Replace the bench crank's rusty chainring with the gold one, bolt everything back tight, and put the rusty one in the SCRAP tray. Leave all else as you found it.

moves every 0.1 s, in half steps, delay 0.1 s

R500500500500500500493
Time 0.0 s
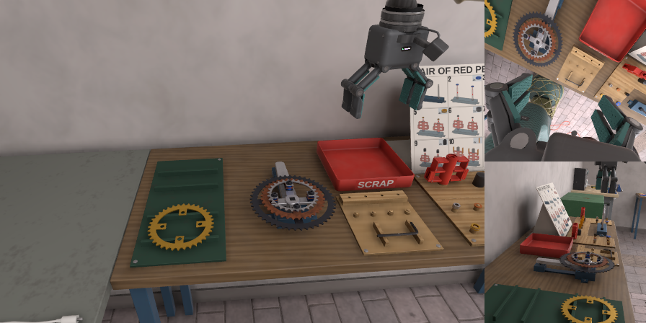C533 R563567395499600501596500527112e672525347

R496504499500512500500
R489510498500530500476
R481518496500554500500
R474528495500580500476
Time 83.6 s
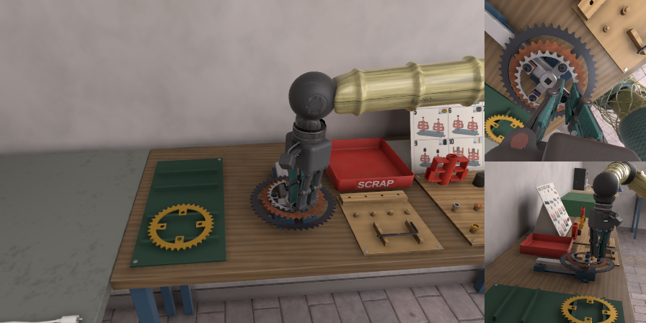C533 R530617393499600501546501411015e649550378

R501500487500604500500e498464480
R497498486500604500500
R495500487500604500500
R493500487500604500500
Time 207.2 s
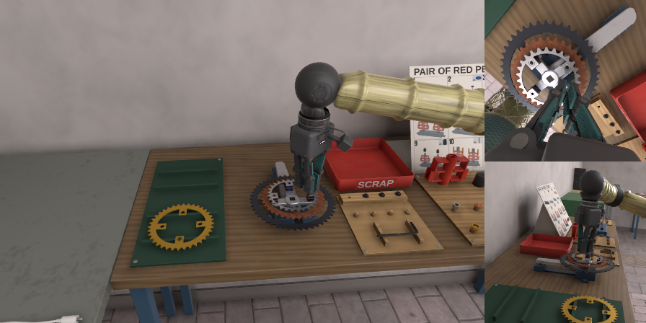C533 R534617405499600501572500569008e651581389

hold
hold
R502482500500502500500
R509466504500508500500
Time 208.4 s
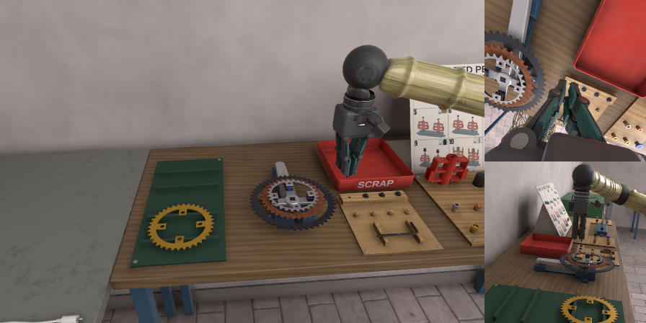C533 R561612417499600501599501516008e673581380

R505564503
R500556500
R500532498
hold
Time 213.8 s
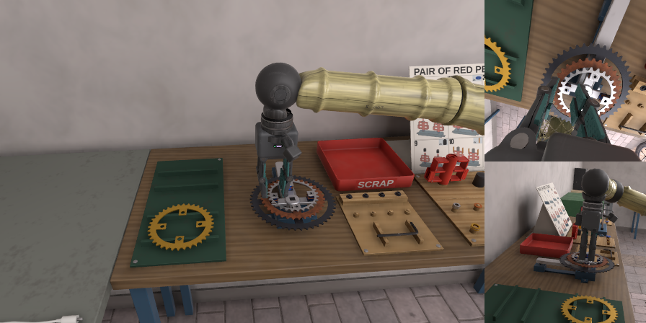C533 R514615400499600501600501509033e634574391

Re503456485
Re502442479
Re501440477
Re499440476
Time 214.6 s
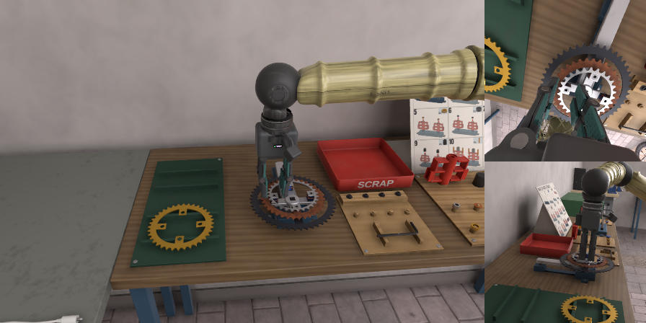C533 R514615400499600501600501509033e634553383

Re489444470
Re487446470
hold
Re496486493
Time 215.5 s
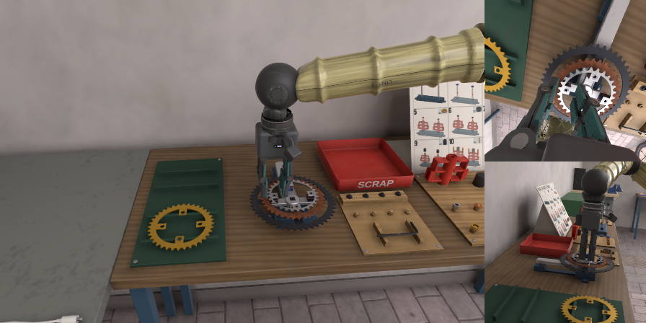C533 R514615400499600501600501509033e631539376

R498530498500502498500
R498526498
hold
hold
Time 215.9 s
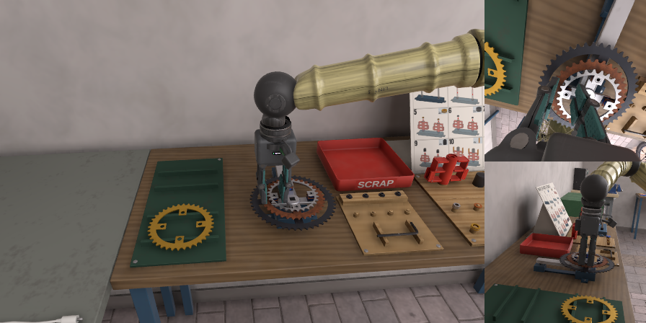C533 R514620400500600501600500508033e630540377

R500498500500500500467
hold
hold
hold
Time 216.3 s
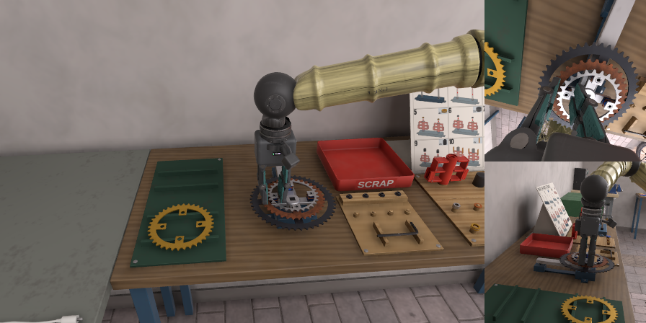C533 R514620400500600501600500508023e630540377

hold
hold
R500486500
R496472501
R480472510
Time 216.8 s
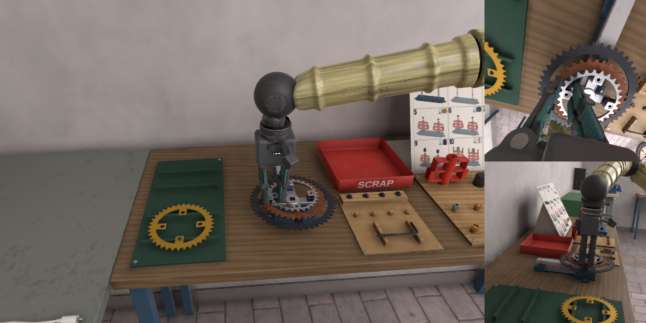C533 R514619400500600501600500508022e630540377

R456482522
R422494539
R399498552
R388500559
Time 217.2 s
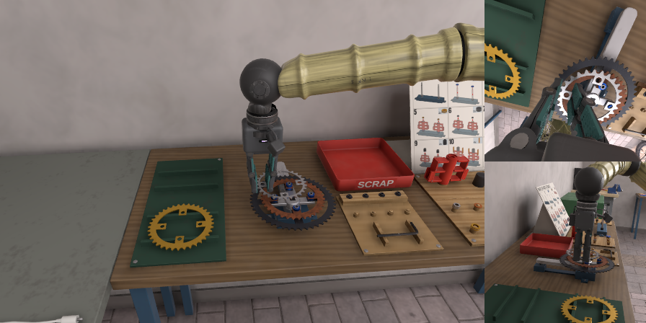C533 R505614405500600500600500508022e621540378

R386500559
R386500559e374530502
R386502559e370534495
R384502559
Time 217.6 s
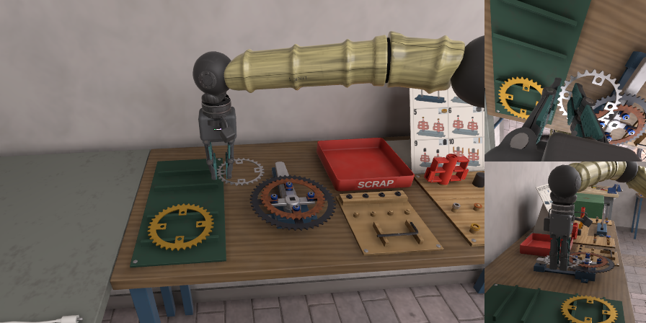C533 R480614418500600500600500508022e594547380

R386500559502498502500
R399502552
R410504546502500500500
R430518535
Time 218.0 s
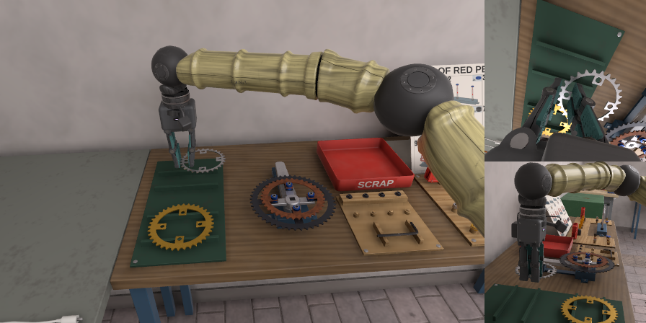C533 R457614431500600499600500509022e564559377

R452542523
R476558513
R493564506
R500548502
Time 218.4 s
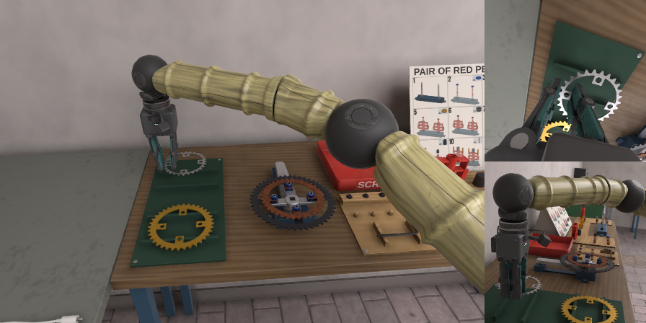C533 R446622436501600500600499508022e547571373

R502522500
hold
hold
hold
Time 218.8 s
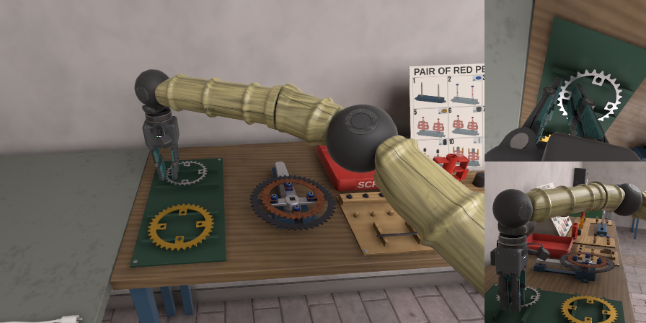C533 R446629436500600500600500508022e549573375

R500502500
R502506500500502500500
R502508500500504500500
R502510500
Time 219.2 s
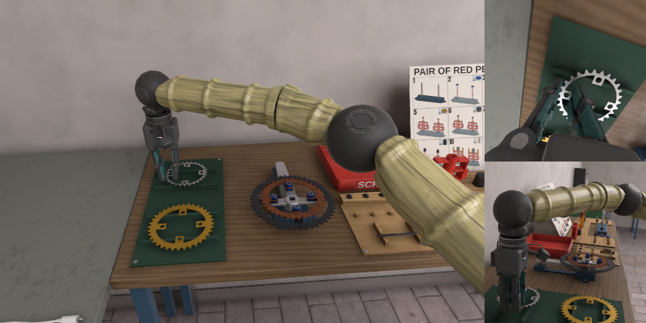C533 R446630436500600500600500507022e549573375

R502510498
R500510498
R500510500
R500510500
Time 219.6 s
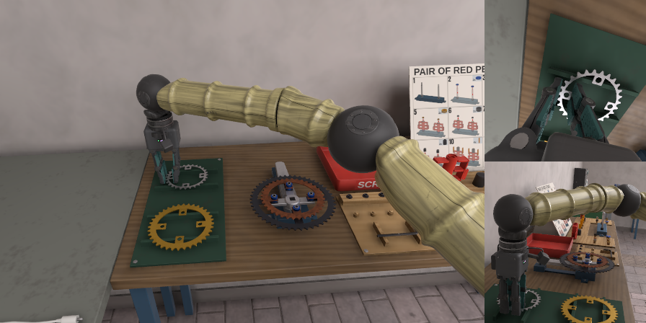C533 R446632436500600500600500507022e550574376

R500500500
hold
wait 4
R500498498500500500510
hold
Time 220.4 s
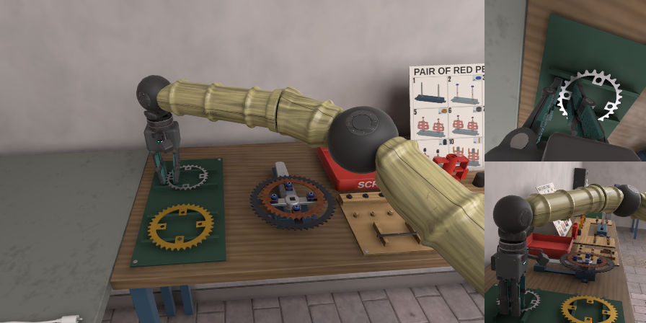C533 R446632436500600500600500507022e550574376

hold
R500498500
R500494500
R500472500
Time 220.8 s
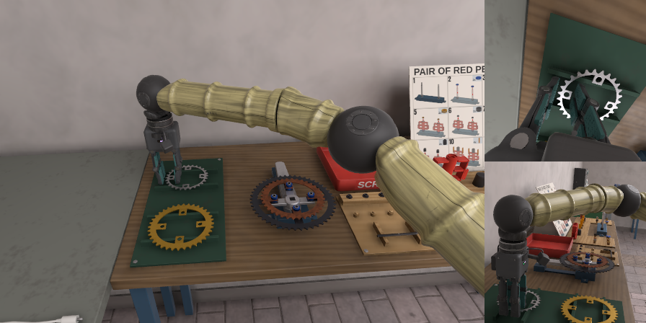C533 R446632436500600500600500507032e550574376

R500448498
R502432498
R505428497
R524446489
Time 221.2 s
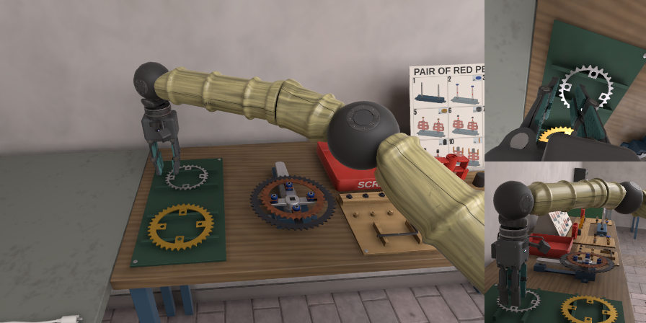C533 R446622436500600500600500507032e549570374

R546464478500500500497
R575482466
R593494458
R604500451e636444524
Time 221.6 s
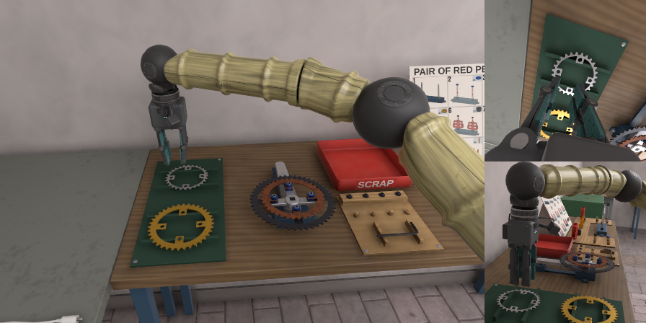C533 R455614432500600501600500507029e563560377

R610498448498498500497e634446514
R611498446
R611500446
R609502446
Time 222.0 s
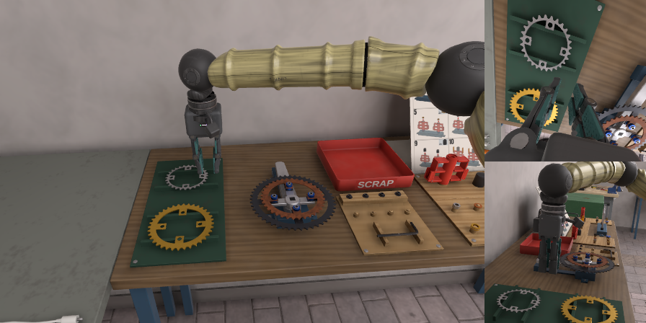C533 R478614420499600501600500508026e592549381

R609500446498500500497
R610498448
R606500451500498498500
R582504460
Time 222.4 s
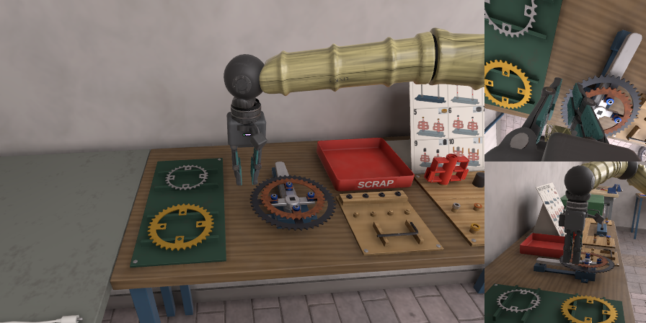C533 R502614409498600502600501508023e619543380

R551508473
R524506487
R507504496
hold
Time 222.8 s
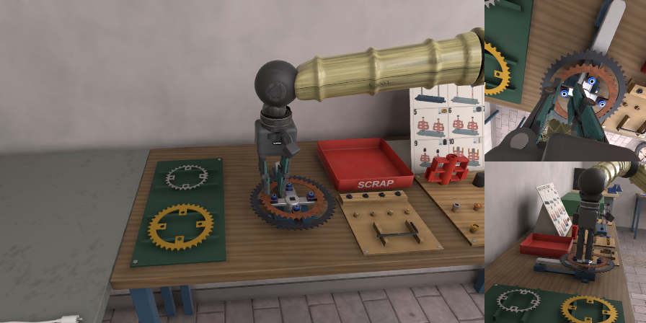C533 R514615403499600502600501509023e632542377

hold
R500510500
R500520500e498502502
R500524500e498504502
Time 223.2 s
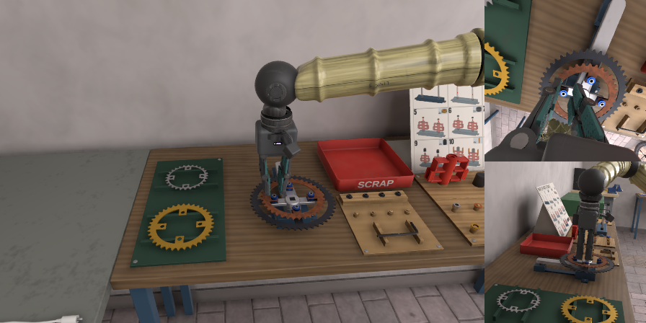C533 R515616403500600501600500509023e631543378

R500520500e499506504
R500512500e500504502
R500504500
hold
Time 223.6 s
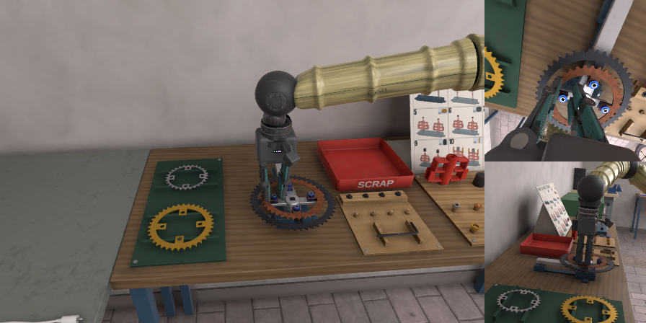C533 R515620403500600501600500508023e631543378

R500500498500500500477
hold
hold
hold
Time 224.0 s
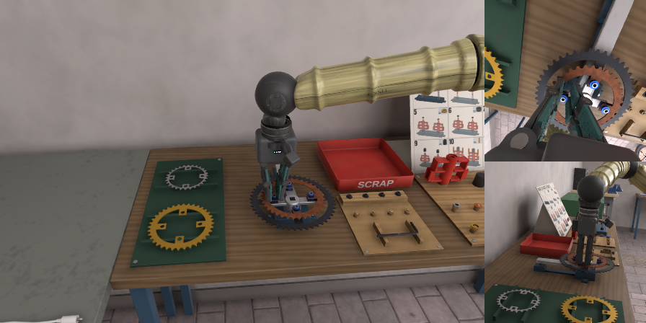C533 R515620403500600501600500509015e631543378

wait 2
R500490500
R500480500
R508472500
R522470499
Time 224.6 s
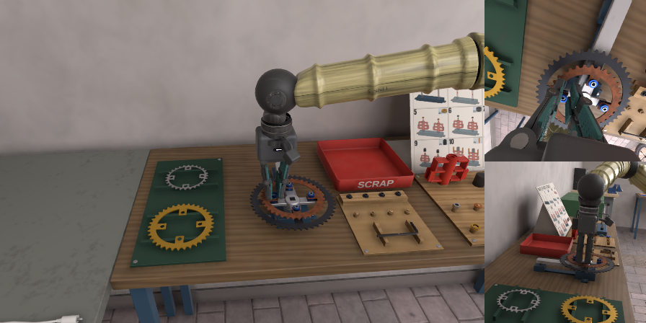C533 R515618403499600501600500509014e631543378

R558480502
R595494502498500500500
R617500504
R624498504
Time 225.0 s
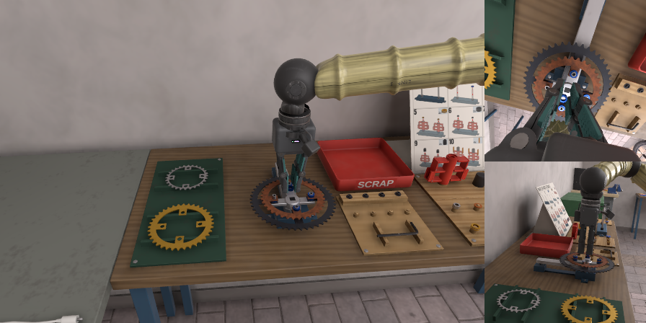C533 R527614403499600501600501508014e643543375

R624498504
R624500504
R626500506
R626500506
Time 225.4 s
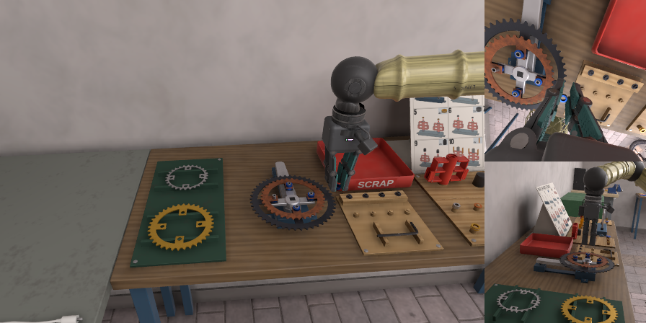C533 R554614405499600501600501509014e669548368

R624500504
R622500505
R613504505
R597510504
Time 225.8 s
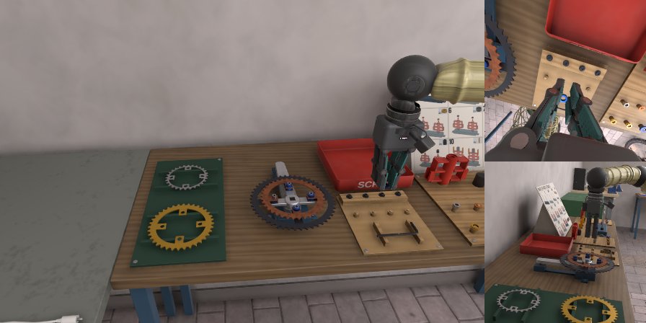C533 R581614406499600501600501509014e692556357

R562536501
R527560500
R506568501
R500560500
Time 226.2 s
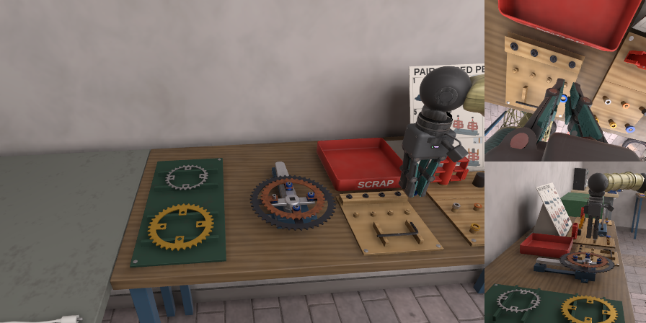C533 R596622406499600501600501508014e703564351

R500534500
R500510500
hold
hold
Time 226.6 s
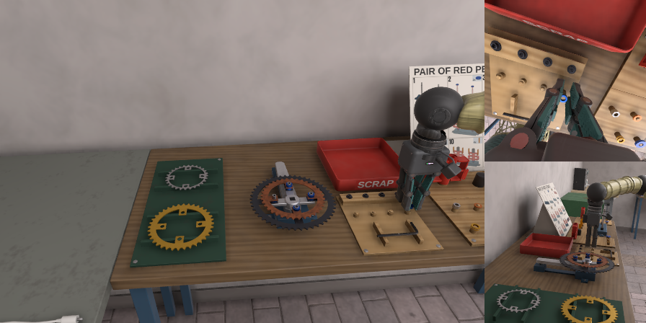C533 R596630406500600501600500508014e703567351

hold
R498500498
hold
hold
R498498500
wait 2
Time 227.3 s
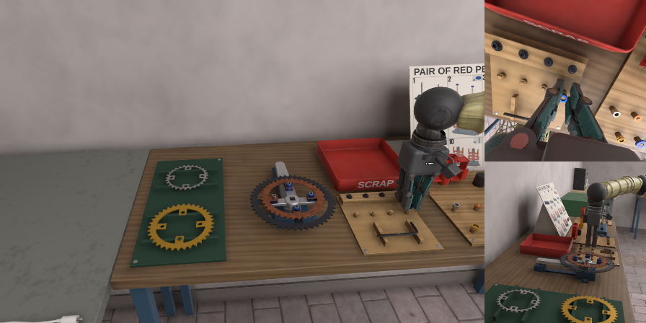C533 R596630406500600501600500508014e703567352

hold
R500504500
R498508500
R498510498
R500508498
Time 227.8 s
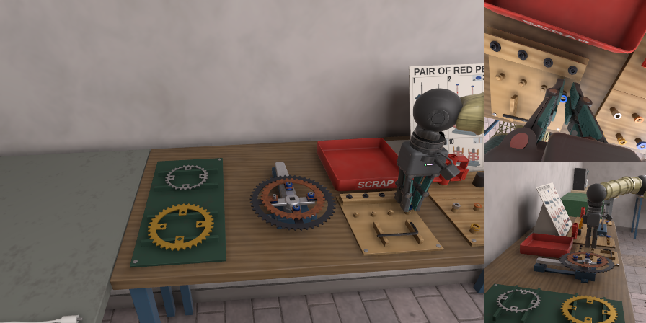C533 R596631406500600501600500508014e703567352

R500506500
R500506500
hold
hold
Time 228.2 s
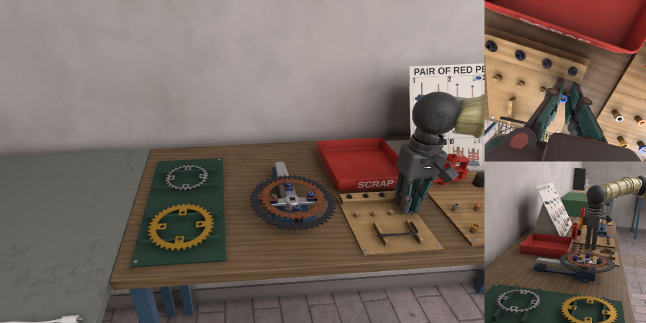C533 R596633406500600501600500508014e703568352

hold
R498498498500500500510
R498498498500500500509
hold
R500494500
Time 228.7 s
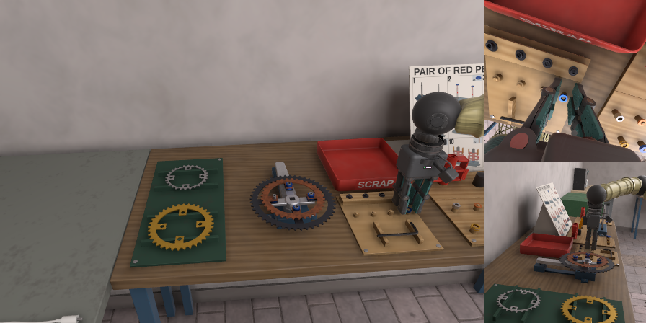C533 R596633406499600501600500508023e703568352

R500474500
R500450500
R498434498
R496430499
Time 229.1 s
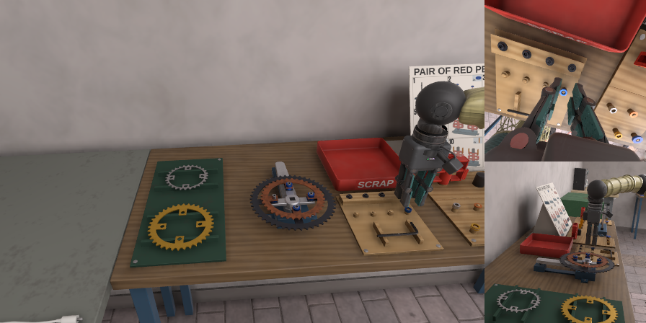C533 R596625406499600501600501508023e703566351

R481442498
R461460492
R428478487
R400492482
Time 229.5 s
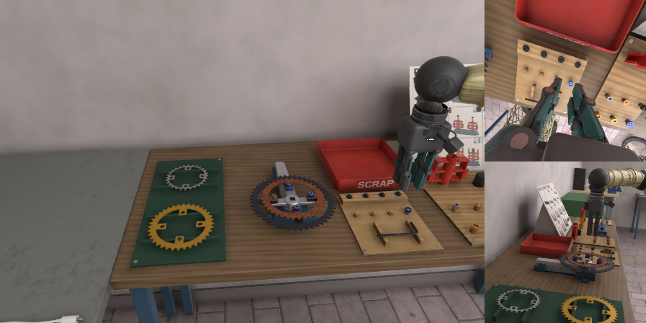C533 R590614405499600501600501508023e700560351

R387500479
R385500477
R385500477
R385502477
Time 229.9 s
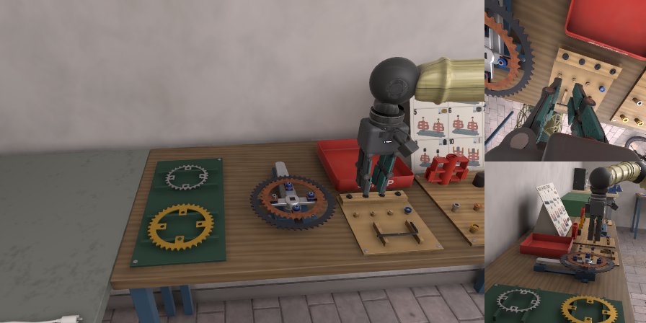C533 R566614401500600501600500508023e682550361

R385500479
R385500479
R387500479
R396502481
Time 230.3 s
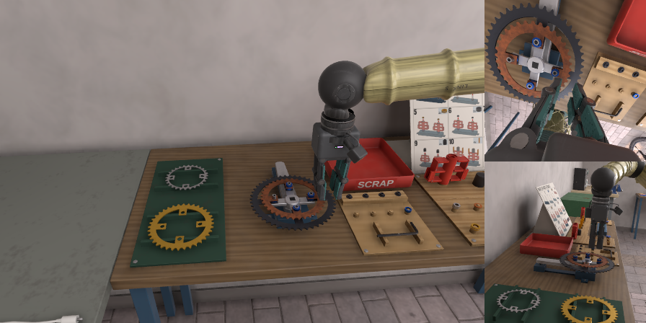C533 R541614396500600501600500508023e660542369

R423504486
R455508491
R481506498
hold
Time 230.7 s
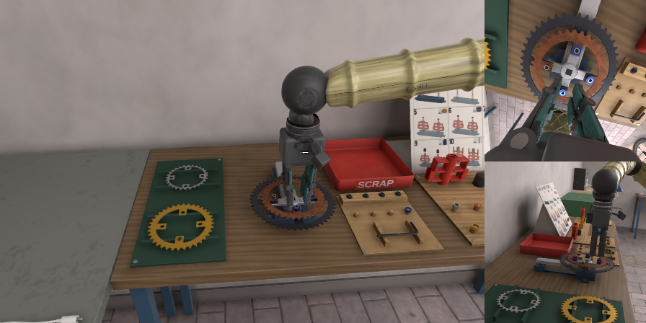C533 R526615393500600501600500508023e644539373

hold
hold
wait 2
R502500500
hold
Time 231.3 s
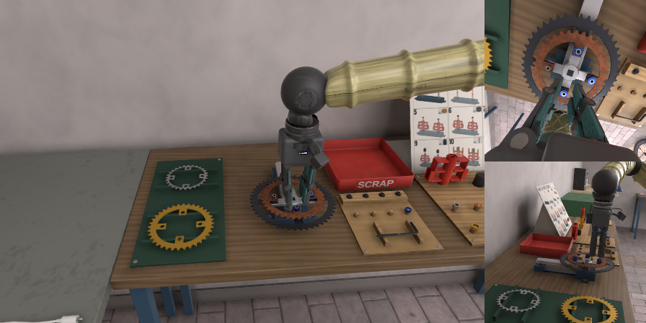C533 R526615393499600501600501509023e643540373

hold
hold
R500508498
R500518498
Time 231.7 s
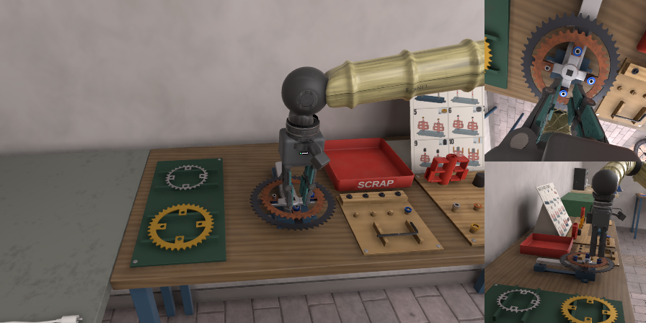C533 R526615393499600501600501509023e644540373

R498524500
R498522500
hold
hold
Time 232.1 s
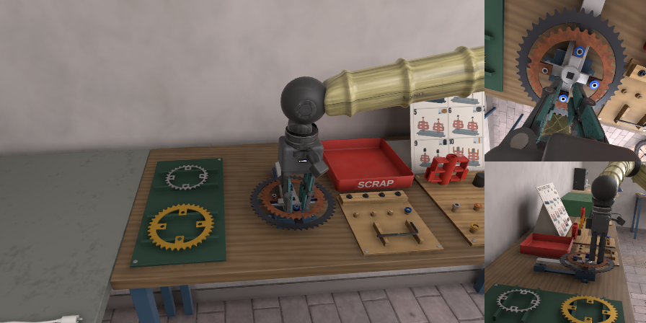C533 R526620393499600501600501509023e643541374

R500500500502500500477
hold
R500500500500500500500
hold
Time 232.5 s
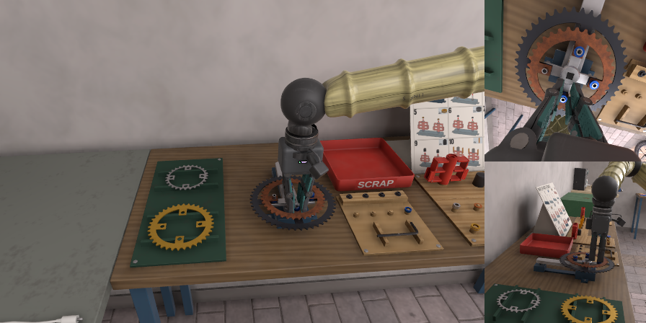C533 R526620393499600501600500509015e643541374

hold
hold
R500490498
R500480498
R504472501
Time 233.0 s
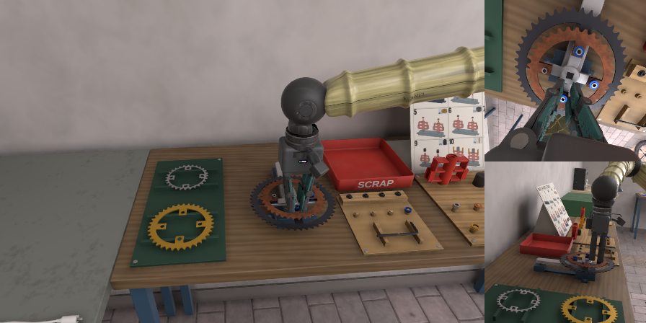C533 R526619393499600501600501509014e643541374

R515470503
R545480509
R579492516
R603498521
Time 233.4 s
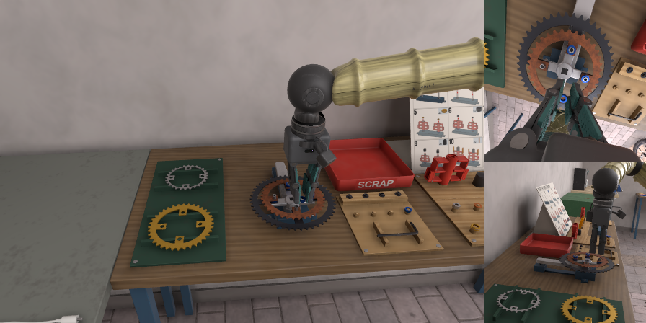C533 R531614394499600501600500509014e648540372

R611500523
R613500523
R615500523
R615500523
